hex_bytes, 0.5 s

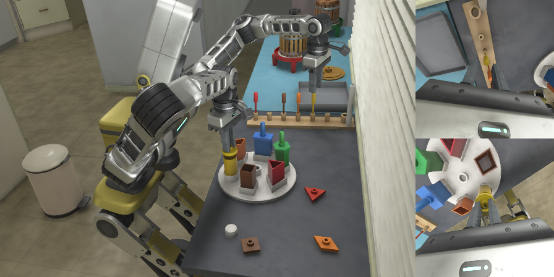R -2 632 914, 0 100 -1, -62 0 -79, 16. L 301 616 1195, 0 100 0, -62 0 -78, 32. Base. Camera 765, -5 55 83, 100 10 0

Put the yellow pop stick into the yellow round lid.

806804853800800800EB77F580F8C17FF7FE7E4B65800800800
